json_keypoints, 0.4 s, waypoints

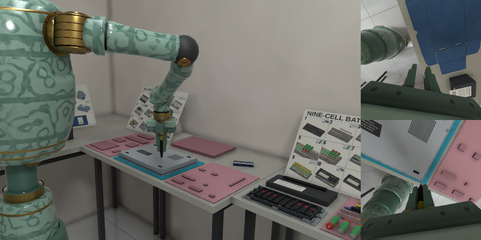R 390 -317 120, 2 1 -100, 33 -94 0, 12. L 264 386 199, 1 0 -100, 76 65 1, 22. Base. Camera -633 -884 506, 88 42 -22, 43 -90 1
{"right": {"points": [388.3, -317.9, 240.2, 385.1, -301.6, 120.3, 395.7, -331.9, 120.1]}, "left": {"points": [263.5, 386.3, 319.2, 280.5, 400.1, 199.4, 248.3, 372.8, 199.1]}, "base": [0.0, 0.0, 0.000]}

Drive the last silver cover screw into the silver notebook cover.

{"right": {"points": [388.9, -317.6, 237.6, 384.1, -307.8, 117.7, 396.7, -323.9, 117.6]}, "left": {"points": [263.7, 386.2, 319.2, 280.6, 400.0, 199.3, 248.4, 372.7, 199.1]}, "base": [-0.1, 0.0, 0.000]}
